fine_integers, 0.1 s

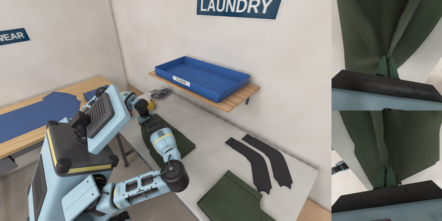R 512 -118 61, 18 1 -98, 97 -13 18, 5. L 558 122 60, 16 0 -99, -99 0 -16, 6. Base. Camera 146 -691 860, 46 66 -59, 79 -61 -6
51223,-11757,6105,22734,19868,2213,451,55752,12161,6000,-21385,21435,-1692,580,0,0,0

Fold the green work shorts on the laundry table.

49730,-11504,5638,22185,19618,2939,0,54938,12458,5359,-21421,21663,-1375,1231,-13,-18,0
